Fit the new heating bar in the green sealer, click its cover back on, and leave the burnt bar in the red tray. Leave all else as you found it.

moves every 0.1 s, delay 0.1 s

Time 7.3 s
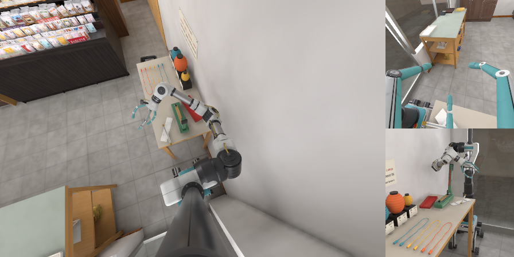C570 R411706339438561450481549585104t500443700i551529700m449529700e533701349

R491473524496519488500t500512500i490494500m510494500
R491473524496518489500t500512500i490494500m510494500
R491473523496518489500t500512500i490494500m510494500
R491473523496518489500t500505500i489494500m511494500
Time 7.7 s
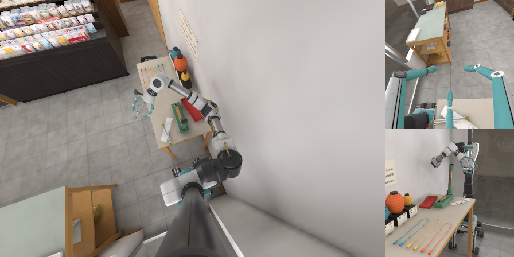C570 R408697349438568461508555583074t500459700i538522700m462522700e529690354

R491473523497518488500t500505500i495497500m505497500
R491472524497518488500t500504500i496497500m504497500
R490471524496519488500t500510498i490494498m510494498
R490469525496519489500t500502499i498499499m502499499
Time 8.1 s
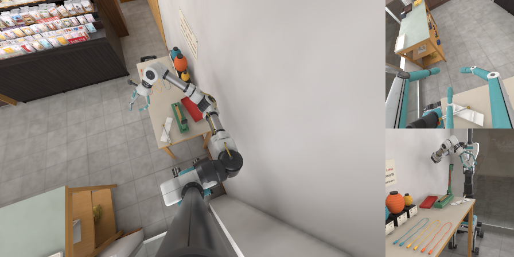C570 R405688358441576472534555576056t500466700i530517700m470517700e524677357

R489467527496518489500t500499500i501501500m499501500
R489466529497518489500t500496501
R489466528497516490500
R490468526498514492500
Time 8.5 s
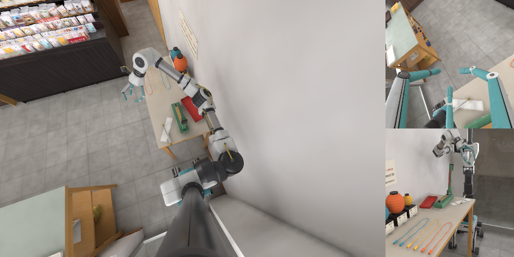C570 R402677370447582480558552562053t500467699i529517699m471516699e515661356

R492474520499510494500
R495482514499507496500
R497489507
hold
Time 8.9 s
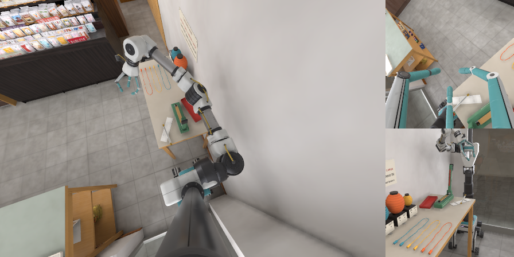C570 R399668378451586484569549553054t500467699i529517699m471517699e506646353

hold
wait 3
R499499497
hold
R499498497
